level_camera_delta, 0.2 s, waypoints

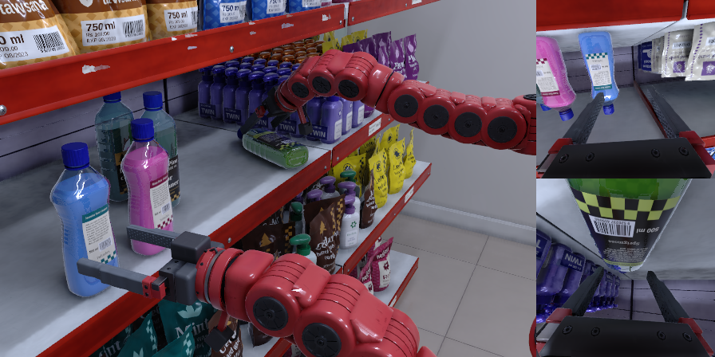R -19 398 1243, -44 64 62, -82 0 -58, 80. L -192 343 569, -91 1 42, -42 0 -91, 80. Camera 467, 0 40 92, 100 0 0

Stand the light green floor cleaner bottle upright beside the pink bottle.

R501522504496498497500 L500500500500500500501
